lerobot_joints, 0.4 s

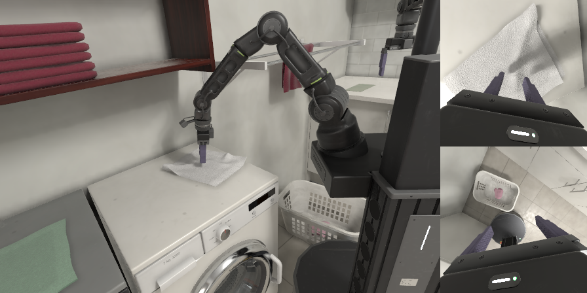R joints 91 -28 85 101 8 79 -8, 433 -197 1144, 0 0 -100, 0 -100 0, 110. L joints 58 11 -27 106 14 34 9, 146 682 904, 11 16 -98, 97 21 15, 50. Torso joints 580. Camera -745 458 1377, 89 14 -43, 11 -99 -10
{"right_j1.pos": 91.2, "right_j2.pos": -28.2, "right_j3.pos": 85.0, "right_j4.pos": 101.1, "right_j5.pos": 8.4, "right_j6.pos": 79.2, "right_j7.pos": -7.7, "right_grip.pos": 100, "left_j1.pos": 58.1, "left_j2.pos": 10.9, "left_j3.pos": -26.7, "left_j4.pos": 106.3, "left_j5.pos": 14.2, "left_j6.pos": 34.4, "left_j7.pos": 9.0, "left_grip.pos": 45, "t1.pos": 580.2}

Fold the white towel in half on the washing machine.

{"right_j1.pos": 91.2, "right_j2.pos": -28.2, "right_j3.pos": 85.0, "right_j4.pos": 101.1, "right_j5.pos": 8.4, "right_j6.pos": 79.2, "right_j7.pos": -7.7, "right_grip.pos": 100, "left_j1.pos": 57.7, "left_j2.pos": 9.9, "left_j3.pos": -26.2, "left_j4.pos": 108.0, "left_j5.pos": 12.2, "left_j6.pos": 34.2, "left_j7.pos": 5.2, "left_grip.pos": 42, "t1.pos": 580.2}
